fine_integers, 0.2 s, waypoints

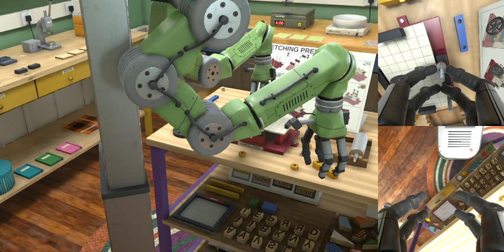R 346 -188 184, 0 0 -100, -3 100 0, 48, tips 18 -32 146, 18 32 147, -18 32 146, -18 -32 147. L 429 379 111, 5 -9 -99, 86 52 0, 13, tips 19 14 146, 18 -14 146, -18 -7 144, -18 7 144. Base. Camera -131 -965 715, 18 88 -43, 98 -21 -4
34611,-18818,18388,-448,31388,-5,4762,1826,-3173,14636,1842,3189,14661,-1842,3185,14649,-1842,-3199,14667,42914,37929,11145,15013,26585,-787,1250,1861,1438,14626,1842,-1412,14578,-1842,-741,14377,-1842,704,14388,0,0,0

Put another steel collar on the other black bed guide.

34562,-18836,18406,-448,31402,-20,4739,1826,-3225,14634,1842,3197,14655,-1842,3193,14643,-1842,-3186,14664,42882,37945,10171,15148,26539,-731,0,1854,857,14415,1942,-567,14291,-1842,-626,14329,-1842,569,14318,-24,-33,-6
